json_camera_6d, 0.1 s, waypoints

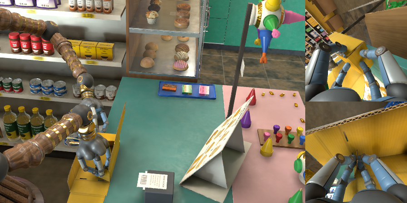R -217 292 1517, 18 86 49, 89 -35 28, 1, tips 0 -10 177, 10 3 178, 0 11 177, -10 -1 177. L -273 150 1691, 21 89 -41, -30 46 84, 50, tips 0 29 177, 50 0 178, 1 -40 178, -29 0 176. Base. Camera 1140, 3 -83 -56
{"right": {"position": [-0.217, 0.292, 1.517], "rotation": [-0.412, -0.384, 0.827, 0.894, -0.347, 0.284], "gripper": 0.001, "thumb": [0.000, -0.010, 0.177], "index": [0.010, 0.003, 0.178], "middle": [0.000, 0.011, 0.177], "ring": [-0.010, -0.001, 0.177]}, "left": {"position": [-0.273, 0.150, 1.691], "rotation": [-0.930, 0.053, -0.363, -0.300, 0.459, 0.836], "gripper": 0.050, "thumb": [0.000, 0.029, 0.177], "index": [0.050, 0.000, 0.178], "middle": [0.001, -0.040, 0.178], "ring": [-0.029, 0.000, 0.176]}, "base": [0.000, 0.000, 0.000]}

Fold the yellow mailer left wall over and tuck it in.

{"right": {"position": [-0.221, 0.297, 1.525], "rotation": [-0.420, -0.393, 0.818, 0.895, -0.329, 0.301], "gripper": 0.000, "thumb": [0.001, 0.013, 0.161], "index": [-0.024, 0.000, 0.151], "middle": [0.000, -0.022, 0.152], "ring": [0.023, 0.000, 0.152]}, "left": {"position": [-0.273, 0.163, 1.695], "rotation": [-0.901, -0.036, -0.433, -0.413, 0.381, 0.827], "gripper": 0.034, "thumb": [0.000, 0.029, 0.177], "index": [0.046, 0.000, 0.177], "middle": [0.000, -0.035, 0.177], "ring": [-0.028, 0.000, 0.176]}, "base": [0.000, 0.000, -0.001]}
